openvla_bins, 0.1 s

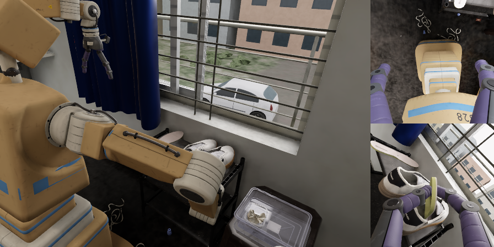R 54 126 942, -11 -39 92, 74 -65 -18, 0, tips 0 -7 145, 0 8 146. L -368 -211 989, -3 87 48, 88 25 -40, 126, tips 0 75 146, 0 -74 147. Base. Camera 1268, 3 -87 -48

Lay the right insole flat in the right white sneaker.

133 131 137 129 123 126 0 128 128 128 128 128 128 128 128 128 128 128 128 255 128 128 128 128 128 128 128 128 128
